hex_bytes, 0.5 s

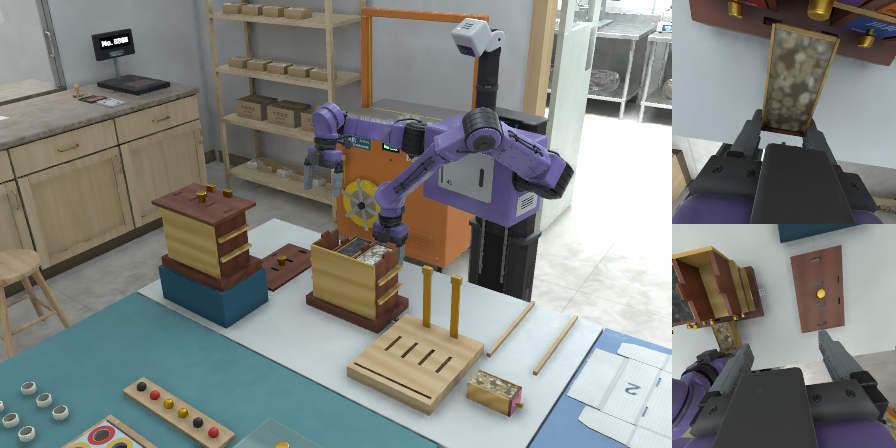R -66 731 1718, -12 98 -16, -79 0 61, 94. L 133 939 1648, 0 100 0, -80 0 60, 56. Base. Camera 1009, -1 44 90, 100 3 0

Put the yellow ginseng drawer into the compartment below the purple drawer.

8008008008008008000088F57F7822800800800821800800800
